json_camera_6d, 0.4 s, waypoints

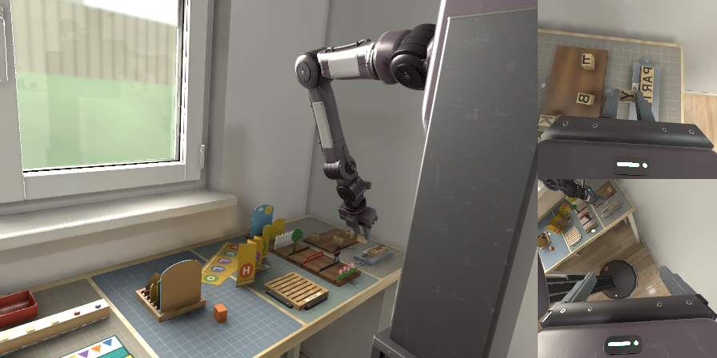R 737 -71 654, -39 69 60, 91 19 37, 110. L 309 182 1170, 32 75 58, 71 22 -67, 27. Base. Camera 486, 9 -97 -23
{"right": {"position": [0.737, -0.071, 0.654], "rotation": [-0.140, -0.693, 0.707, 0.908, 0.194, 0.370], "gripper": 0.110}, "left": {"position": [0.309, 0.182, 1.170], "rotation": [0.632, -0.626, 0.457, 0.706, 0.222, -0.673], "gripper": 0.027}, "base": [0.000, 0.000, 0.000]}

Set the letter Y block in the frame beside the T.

{"right": {"position": [0.737, -0.071, 0.654], "rotation": [-0.140, -0.693, 0.708, 0.908, 0.195, 0.370], "gripper": 0.110}, "left": {"position": [0.324, 0.203, 1.132], "rotation": [0.635, -0.626, 0.453, 0.700, 0.219, -0.679], "gripper": 0.016}, "base": [0.000, 0.000, 0.000]}
